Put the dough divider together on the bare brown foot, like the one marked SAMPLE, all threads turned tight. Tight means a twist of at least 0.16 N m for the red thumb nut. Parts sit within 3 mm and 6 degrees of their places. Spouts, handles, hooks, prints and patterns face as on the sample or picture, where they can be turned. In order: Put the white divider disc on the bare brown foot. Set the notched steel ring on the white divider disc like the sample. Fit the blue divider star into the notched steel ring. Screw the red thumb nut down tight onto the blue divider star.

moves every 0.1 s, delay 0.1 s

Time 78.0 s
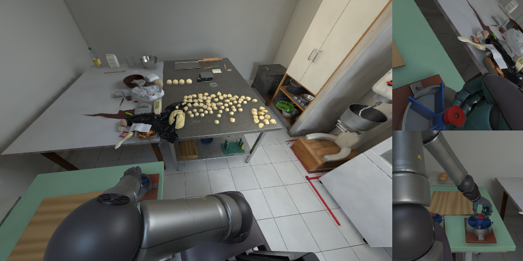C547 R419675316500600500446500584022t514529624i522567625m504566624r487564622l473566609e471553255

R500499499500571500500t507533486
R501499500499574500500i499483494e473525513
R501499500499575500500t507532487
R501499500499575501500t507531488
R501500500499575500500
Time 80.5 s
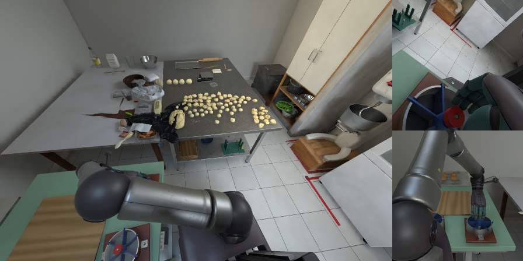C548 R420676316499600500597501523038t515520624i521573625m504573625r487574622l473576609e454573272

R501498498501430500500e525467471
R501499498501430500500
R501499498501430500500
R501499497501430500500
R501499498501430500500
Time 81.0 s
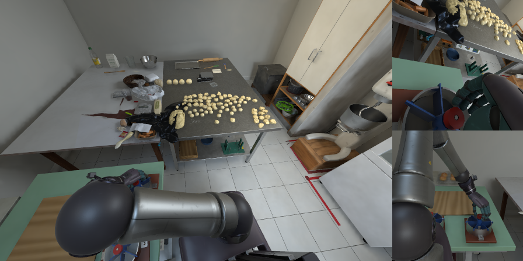C547 R419675317500600500535500594038t515520624i521573625m504573625r487574622l473576609e464560261

R501499498500430500500
R502500498500430500500
R504501496499431500500
R505501495499432499500e490518470
R505499496500432499500e482523484
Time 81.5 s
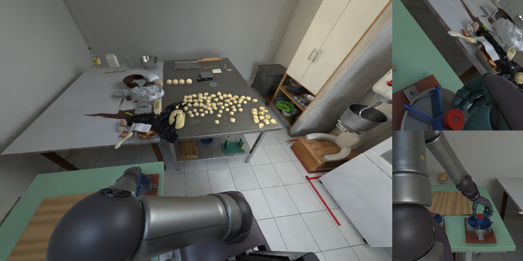C548 R419676316500600500442500582038t515520624i521573625m504573625r487574622l473576609e471553255

R504498498500432501500e478521508
R503497501500431501500e477518529
R503498502499431501500
R503499502499430501500e478518548
R503499501499430501500
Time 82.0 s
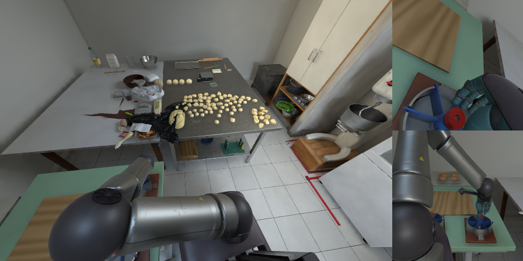C548 R419675316501600501400501499038t515520624i521573625m504573625r487574622l473576609e464561257

R503499501499430501500
R503499502499431500500e481527538
R503499502499431500500
R503499502499431499500
R502499502499431499500
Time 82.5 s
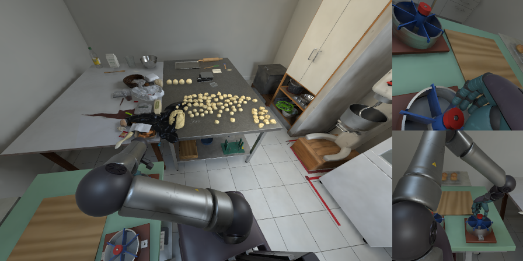C548 R420675315499600501445500417038t515520624i521573625m504573625r487574622l473576609e456570273

R502499502499431499500
R501499501500431500500
R501500501500431500500
R500500500500431500500e488525486
R500499500500431499500
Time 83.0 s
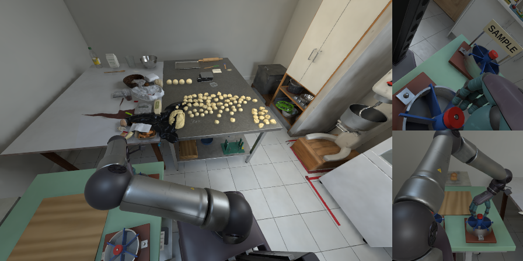C548 R420676316499600500538501408038t515520624i521573625m504573625r487574622l473576609e451580278

R500499499500431499500e492518466
R500499499500431499500t500503500i500497500m500497500r500496500l500496500
R500499499500440499500t500506500i500494500m500495500r500494500l500494500
R500499499500452500500t500511498i499495499m500497499e502502464
R501499499500470500500t500503500i500495500m500495500r500494500l500495500
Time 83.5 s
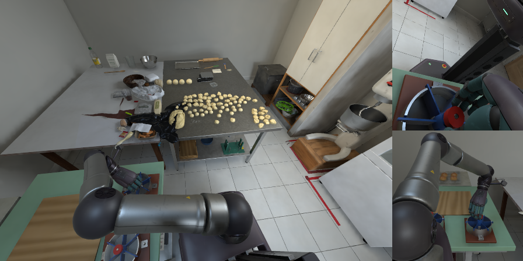C547 R420676316500600500597500475030t515524624i521569625m504570625r487569622l473571609e448586266

R501499499500484500500t500497500i500501500m500496500r500494500l500495500
Rt499496501
Rt499499500i500499500m499500500l500497500
Rt500513498i500492499m500497499
Rt502526493i499486497m500494498
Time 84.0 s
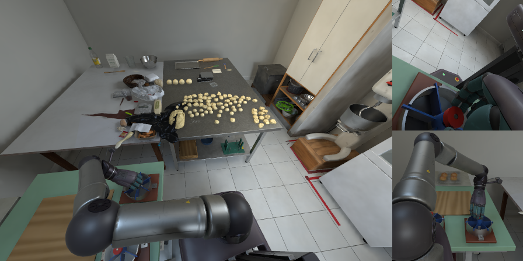C548 R420675316500600499600500495029t515524624i521569625m504567625r487563622l473565609e449586259

Rt503529490i499484495m501492497
R501499499501505500500
R502499499500515500500t503528489i499481494m500489496r500497500l500497500
R502499500500530500500t503529489
R502499500500546501500
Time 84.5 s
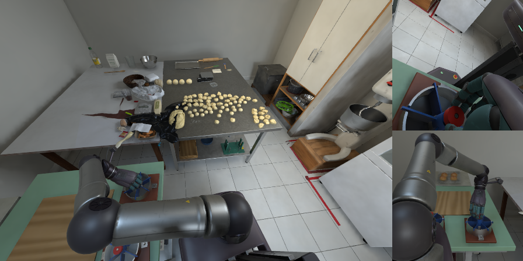C548 R420675316500600500599500486022t515529624i521567625m503566625r487561622l473563609e449586260

R502499500500559501500t503531488i499480494
R502499499500566500500t503529488i499481494
R502499499499568500500t503528489i499482494m502491497
R502499499499569500500t503527490i499483495
R502499499499570501500t503526491i499484495m501491497e508482513
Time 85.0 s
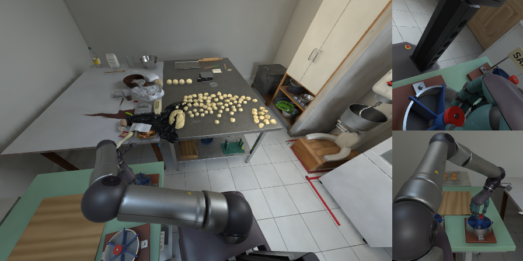C548 R420675316500600501557500418022t515529624i521567625m504566625r487560622l473562609e448586273

R502499499500570501500t503525491
R502499499500570500500t503524491i499485495m500491497
R502499499500570500500t503522492m501492497
R502499499499570500500i498486496e513474483
R502499499500570501500t503523492
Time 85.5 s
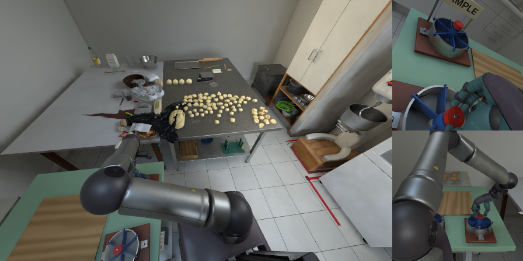C548 R420676316500600500463500407023t515528624i522566625m504566625r487560622l473562609e452577275

R502499499500569501500
R502499498500569500500e517475462
R502499499500569500500
R502499499500570500500e519482450
R502499499500570500500
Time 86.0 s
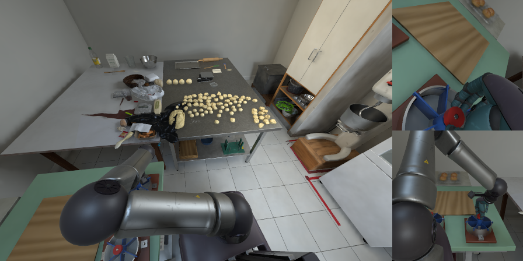C548 R420675316500600500402500478023t515528624i521567626m504566625r487560622l473562609e458567263

R502499498501570500500
R501500498501568500500e524484462
R502500498501564500500
R501500499501560500500
R500499500501560500500t504523492i499484495e517472539
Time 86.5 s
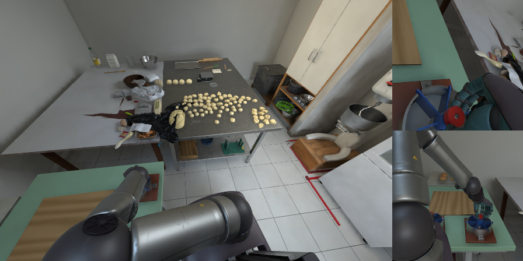C547 R420676316500600499426501567023t515529624i521568626m504566625r487560622l473562609e468559248

R500498500501563500500
R500499500500566499500t503525491i499483495
R500499499499568499500e482514520
R500499499499569499500
R500499499499569499500
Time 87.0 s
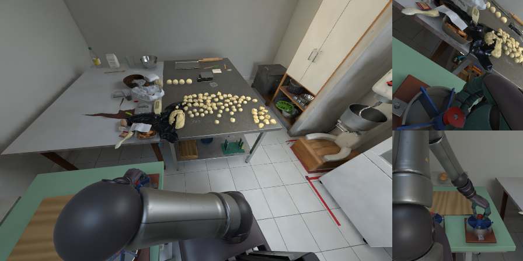C547 R420676316499600500507500600023t516528624i521567626m504565625r487560622l473562609e469554259

R500500499499569499500
R500500499499569499500i500485495
R501499500499569499500
R501499500499569500500t502524492m500493498
R501499500499569500500
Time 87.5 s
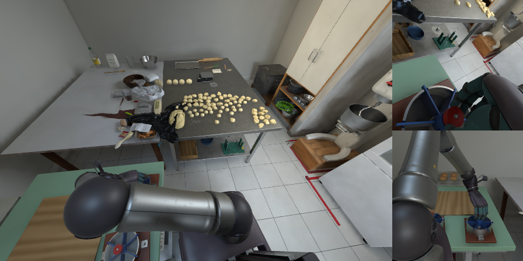C548 R420676316499600501587500550023t516528624i522566625m504565625r487560622l473562609e459566266

R501500500499568500500
R501499500499560500500
R501499501499547500500t509523492i498487496
R501499500499531500500
R501499500t513522493
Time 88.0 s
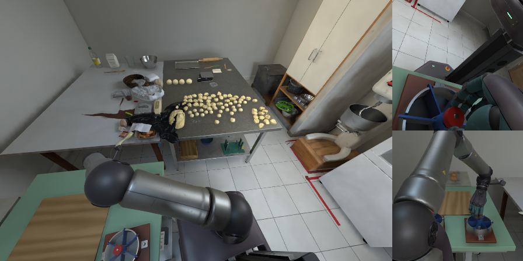C548 R420676316500600500595500469020t508529623i523564625m504564625r487560622l473562609e453575278

Rt514522493i497489497
Rt515522493
Rm500495498
Rt516522493
R501499500500498500500t510513497i499493498m500497499
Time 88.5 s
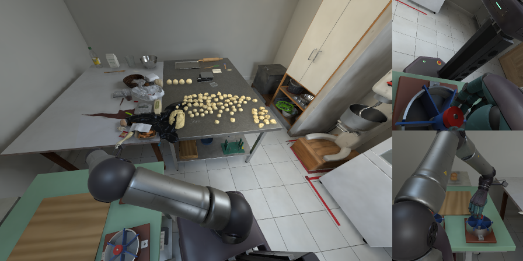C548 R420676316500600500592500460021t509528623i522565625m504564625r487560622l473562609e453576281

R501499501500494500500t501502500i500499500m500499500
R501499501501487501500t499498500i500502500m500502500r500502500l500502500
R501499501501479501500t499497500i500504500m500504500r500504500l500504500
R500499500501473501500t501493500i500508500m500509500r500512500l500512500
R500500500500469500500t504493500i500506500r500512500
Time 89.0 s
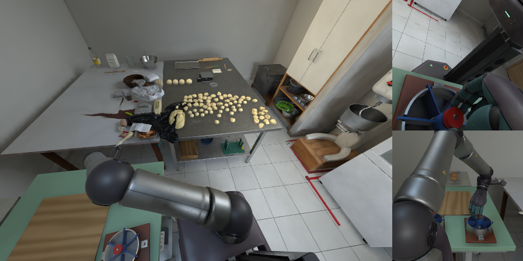C548 R420676316500600500597500475027t509525624i522568625m503567625r487563622l473565609e453576279

R500499499500472500500t505495500l500509500
R501499499500481500500t504499500
Ri499500500
R501499500t501501501
Rt501510501i500490500m501491500r500494500l500491500
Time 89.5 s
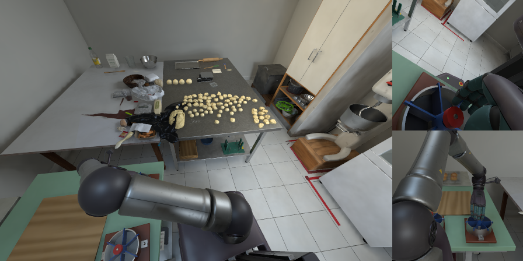C548 R420676316500600500600500504038t514520624i521573625m503573625r487574622l473576609e454574274

Rt501506500i500497500m501498500l500494500
Rt501502500i500497500m500498500r500497500l500499500
Rt500502500i500499500m500495500r500494500l500495500
Rt500499500m500495500l500495500
Rm500495500
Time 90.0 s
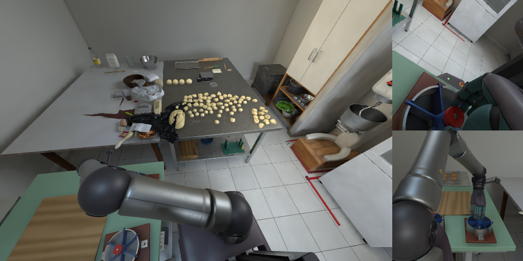C548 R420676316500600500600500504027t515526625i521569626m504567626r487566622l473568609e454574274

Rt501510498i500494499m500498499r500497500l500497500
Rt502522494i499488497m500495498
Rt503528490i499484495m500493497
Rt502523492i499486495
R502499499500502500500t502523492i499484495m501491497r500498500l500498500
R502499499500509500500t502522493
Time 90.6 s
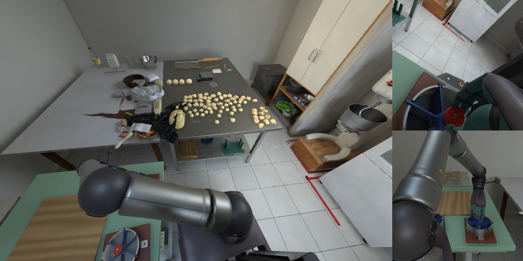C548 R420676316500600500600500504023t515529624i521568626m503566625r487562622l473564609e454574274

R502499499500517500500m501492497
R502499500500524500500
R502499500500528500500t503524492
R502499499500528500500t505526491i499484495m500491497
R502499499500525500500t508528490i499484495
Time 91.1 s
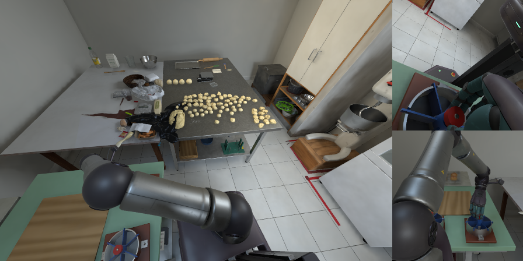C548 R420676316500600500598500482022t511529624i521566625m504566625r487560622l473562609e453576278

Rt510526491
Rt512525492i498486496
Rt514524492i498488496
R501499498t515522493m500492497
Rt515521494i498489497
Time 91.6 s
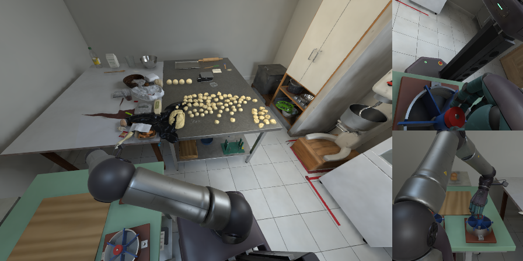C548 R420676316500600500592500461021t508529624i522565625m504566625r487560622l473562609e453577281

Rt513518495i498491497m500494498
R501499499500497500500t505507499i499496499m500498499
R501499499500493500500t499500500i500501500m500501500r500501500l500501500
R501498499500490500500t499497500i500502500m500503500r500503500l500503500
R501497499500490501500t499496500i500504500m500505500r500505500l500505500
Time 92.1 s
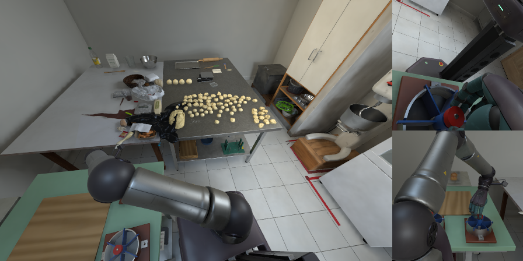C548 R420676316500600500593500464023t509528624i522566625m504566625r487560622l473562609e453577281

R502493499500492501500t502485500i500514500m500513500r500513500l500513501
R502487499t504476500i499525499m500523500r500527500l499524500
R502475499t505468500i499532499m500530500r501530501l496533494
R503462499t504474499m500526500r500531499l500521495
R511450496i499510499l501512495
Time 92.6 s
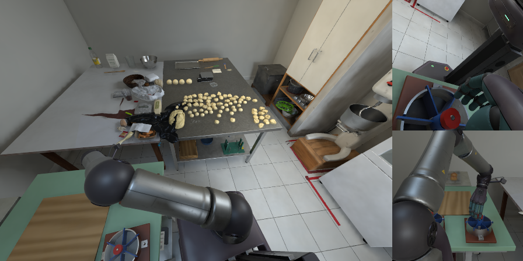C548 R420672316500600500596500474073t512503625i522593626m504591626r487587623l471589609e454574279

R520444492i500504499r500511499l501507496
R529447488t501498499
R534455485t501499500
R532467486
R525478489
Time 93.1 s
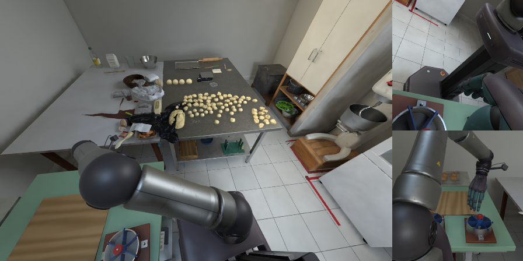C548 R427652313499600500597501474096t515488623i521606624m504606626r488607622l472601604e464559274

R516487493
hold
hold
hold
hold
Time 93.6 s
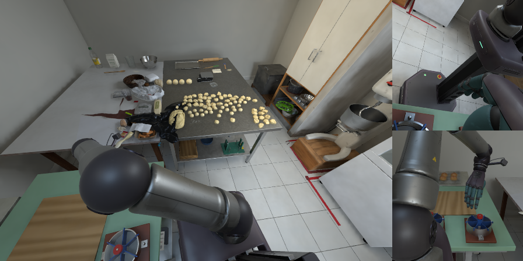C548 R433647310499600500596501474096t515488623i521606624m504606626r488607622l472601604e470552272

hold
hold
hold
hold
hold
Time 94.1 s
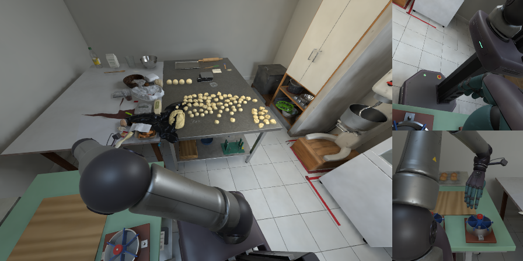C548 R433647310500600500596500474096t515488623i521606624m504606626r488607622l472601604e470552272

hold
hold
hold
hold
hold
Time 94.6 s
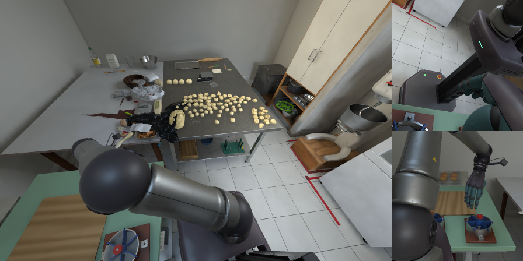C548 R433647310500600500596500474096t515488623i521606624m504606626r488607622l472601604e470552272

done
